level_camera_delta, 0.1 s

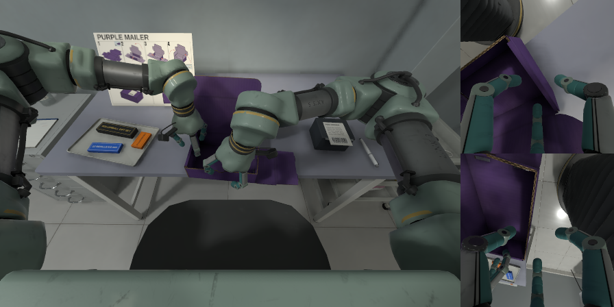R -11 425 253, -24 96 12, -42 1 -91, 72, tips 0 -48 147, 36 21 146, -36 21 146. L -128 460 382, 0 100 1, -99 0 12, 63, tips 0 41 146, 33 -19 146, -34 -19 146. Base. Head 0 53. Camera 1290, 0 80 60, 100 0 0

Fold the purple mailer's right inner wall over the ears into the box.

R563498498486523520490t500504499i499499500m501500500 L522479497500518500502t500500500i502499500m499499500 B500500500
